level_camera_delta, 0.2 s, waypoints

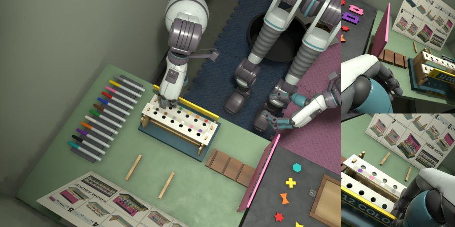R 8 1017 467, 6 99 12, -49 13 -86, 2, tips 22 45 153, 30 66 155, 6 67 154. L 336 1034 438, -71 52 47, 37 -30 88, 40, tips 21 -28 153, 30 -88 155, 6 -88 154. Camera 1147, -1 93 37, 100 1 0

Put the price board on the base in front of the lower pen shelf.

R501507499501499498498t500509497i499492497m500496498 L500500500500500500501t500501500i500500500m500500500
